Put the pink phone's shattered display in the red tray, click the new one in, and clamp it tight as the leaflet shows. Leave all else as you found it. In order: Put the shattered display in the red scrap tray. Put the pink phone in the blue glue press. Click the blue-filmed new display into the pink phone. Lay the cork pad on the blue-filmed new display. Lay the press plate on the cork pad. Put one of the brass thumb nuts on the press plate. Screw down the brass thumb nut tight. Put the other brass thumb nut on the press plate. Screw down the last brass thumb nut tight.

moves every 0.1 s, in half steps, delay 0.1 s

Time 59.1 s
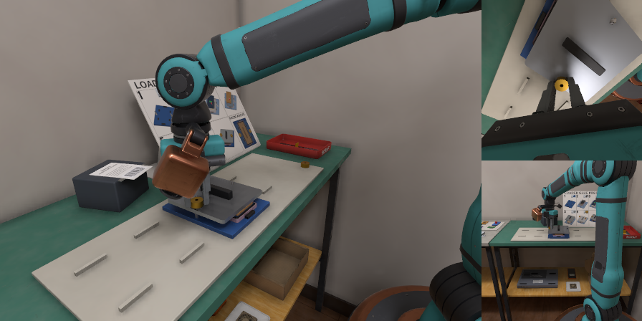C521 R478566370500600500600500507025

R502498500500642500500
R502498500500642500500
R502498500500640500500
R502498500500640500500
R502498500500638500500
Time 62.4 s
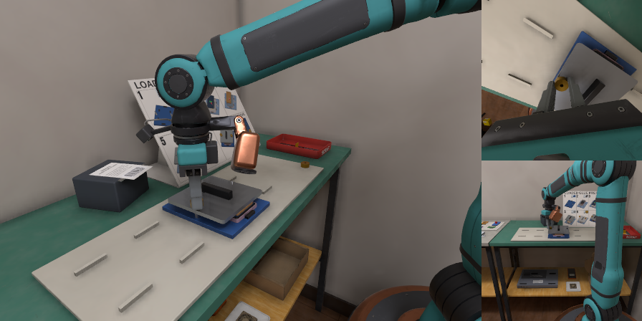C521 R478566370500600500480500598033

R500496500500376500500
R502496500500364500500
R502498500500358500500
R502498500500358500500
R502498500500358500500
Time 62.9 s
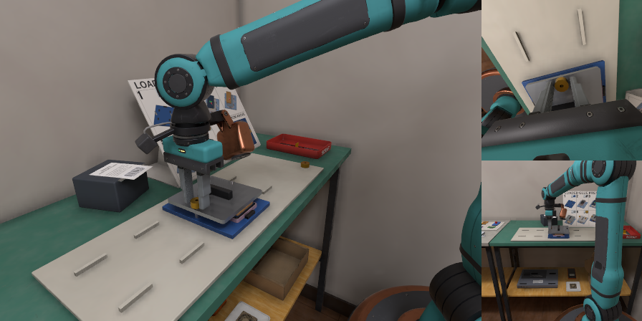C521 R478566370500600500414500551033

R502498501500358500500
R502498501500356500500
R502498501500356502500
R502498500500356502500
R502496500498358500500
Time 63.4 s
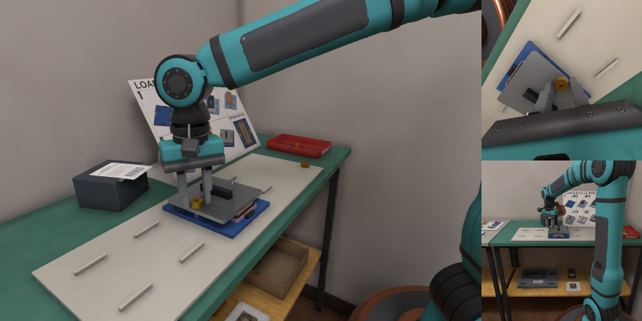C521 R478566370500600500417500444033

R502496500500358500500
R502498501500358500500
R502498500500358500500
R502498500498358500500
R502498500498358500500
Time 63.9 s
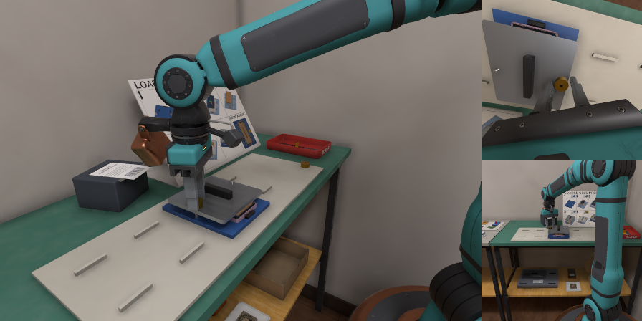C521 R478566370501600500495501400033

R502498501498356500500
R502496501498356500500
R502496501500356500500
R502498500500358500500
R502498500500358500500
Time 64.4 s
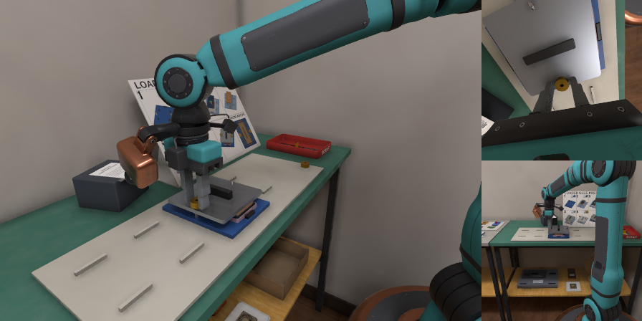C521 R478566370500600500588500452033

R502498500498358500500
R502498501498358500500
R502498501500358500500
R502498501500358500500
R502496500500356500500
